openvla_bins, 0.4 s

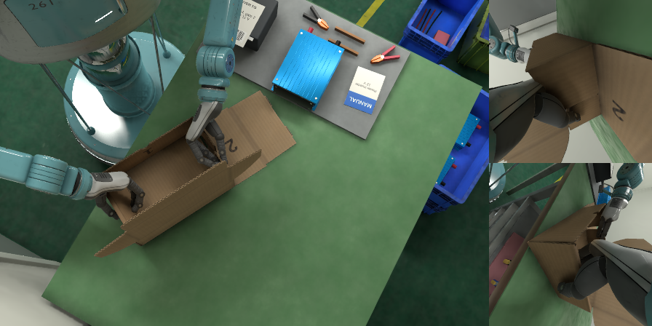R -268 103 1372, 21 71 67, 84 -49 25, 27, tips 15 24 124, 21 68 125, 4 64 124. L -56 -3 1378, 50 84 21, 84 -53 11, 0, tips 16 -38 125, 21 -50 125, 4 -51 124. Base. Camera 1408, 0 -21 -98

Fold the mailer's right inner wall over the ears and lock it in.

126 131 128 154 156 120 15 128 134 127 128 124 128 128 125 127 128 128 128 128 128 128 1 128 128 128 128 128 128 128 128 128 128 128 128
